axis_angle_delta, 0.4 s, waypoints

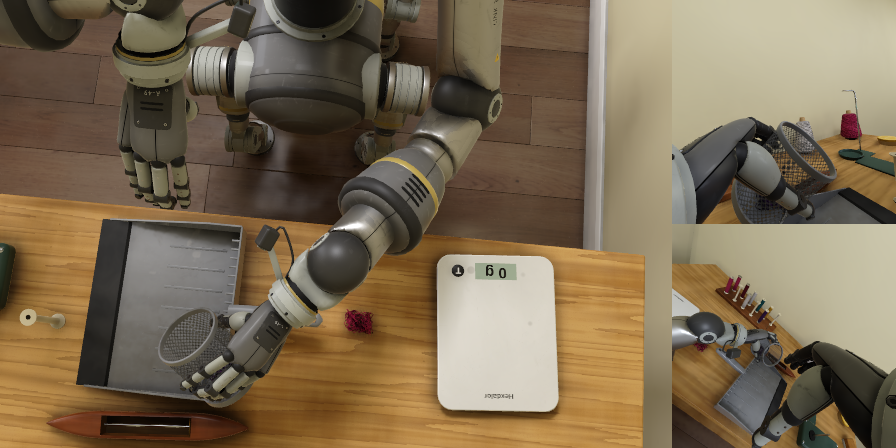R 524 -70 330, 0 0 -100, 100 0 0, 81, tips 13 -10 103, 18 89 104, 3 90 105, -11 90 102, -24 88 86. L 723 -57 152, 25 -74 -62, -85 15 -51, 79, tips 13 7 104, 18 -87 105, 3 -82 105, -11 -82 102, -23 -81 89. Camera 714 98 1022, -19 -1 -98, -9 100 1

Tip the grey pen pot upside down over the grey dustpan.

right position: 0.0 0.0 0.0
left position: 0.8 -2.4 -1.2; rotation: 0.68 -0.70 -0.23 5.8; gripper: 6.3; thumb: -0.1 -1.9 0.2; index: 0.0 0.8 0.3; middle: 0.0 0.6 0.0; ring: 0.0 0.4 0.1; little: 0.0 -0.1 0.0
